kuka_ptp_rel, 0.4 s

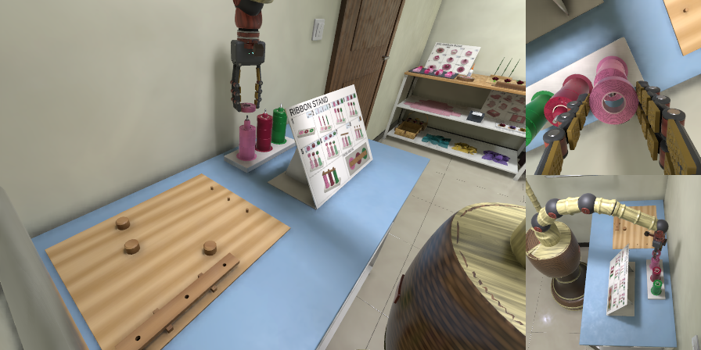R joints 17 44 16 52 0 68 13, 772 -228 1005, 0 0 -100, 51 86 0, 55. Torso joints 243. Base. Camera 288 416 1262, 44 -70 -55, -83 -56 5

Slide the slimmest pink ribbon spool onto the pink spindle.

PTP_REL {A1 0.30, A2 0.70, A3 -0.06, A4 -0.52, A5 0.00, A6 -0.14, A7 -0.30}
GRIP(45.7)
